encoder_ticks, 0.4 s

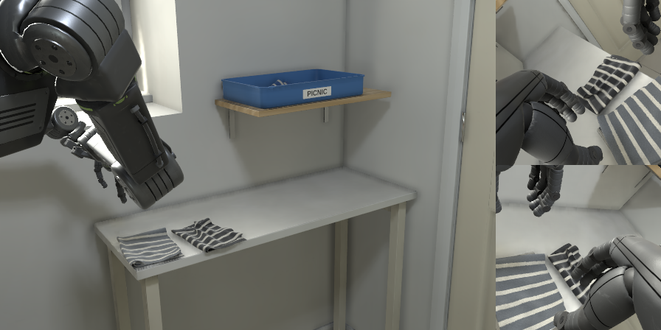R joints 35 -3 -57 73 -9 -71 68, 556 80 992, 11 9 -99, 99 -11 10, 38, tips 13 14 104, 18 65 105, 3 65 105, -10 65 102, -23 66 92. L joints 59 35 -79 58 100 -34 -37, 629 182 992, 2 -11 -99, -72 69 -9, 38, tips 13 -14 104, 17 -65 105, 3 -64 105, -11 -65 102, -23 -67 92. Torso joints 939. Base. Camera -459 -652 1420, 88 37 -29, 38 -93 -3
2447,2016,1394,2876,1948,1244,2827,38,13,14,104,18,65,105,3,65,105,-10,65,102,-23,66,92,2715,2444,1153,2713,3189,1656,1627,38,13,-14,104,17,-65,105,3,-64,105,-11,-65,102,-23,-67,92,939,0,0,2048

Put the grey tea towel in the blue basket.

2446,2014,1395,2867,1946,1252,2828,38,13,14,104,18,65,105,3,65,105,-10,65,102,-23,66,92,2720,2441,1136,2702,3212,1664,1613,38,13,-15,104,17,-65,105,3,-64,105,-11,-65,102,-23,-67,92,920,0,0,2048
